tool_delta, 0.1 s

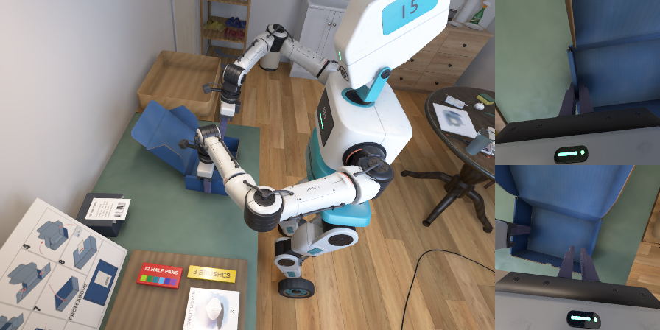R -26 706 780, -13 99 -6, 0 6 100, 16. L -57 797 587, 0 100 0, 11 0 99, 8. Base. Camera 826, 8 74 66, 99 -11 0

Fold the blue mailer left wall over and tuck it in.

R497463502508512489500 L499501505500500500497
